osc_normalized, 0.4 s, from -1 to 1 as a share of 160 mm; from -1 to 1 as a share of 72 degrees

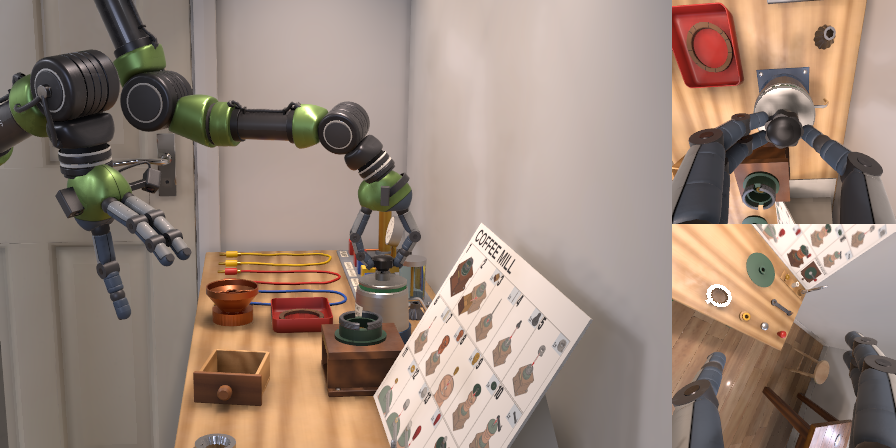R 448 -368 255, 59 -25 -77, 64 -45 63, 126, tips 0 -75 146, 12 74 147, -12 74 147. L 636 188 145, -1 0 -100, 99 16 -1, 33, tips 0 26 145, 12 -25 146, -12 -23 146. Base. Camera 863 -1295 551, -20 95 -22, 98 21 1

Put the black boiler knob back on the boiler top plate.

[0.000, 0.000, 0.000, 0.000, 0.000, 0.000, -1.00, 0.000, 0.000, 0.000, 0.000, 0.000, 0.000, 0.000, 0.000, 0.000, -0.004, 0.005, 0.005, 0.005, 0.004, -0.005, 0.71, 0.000, 0.000, 0.000, 0.000, 0.000, 0.000, 0.000, 0.000, 0.000, 0.000, 0.000, 0.000]
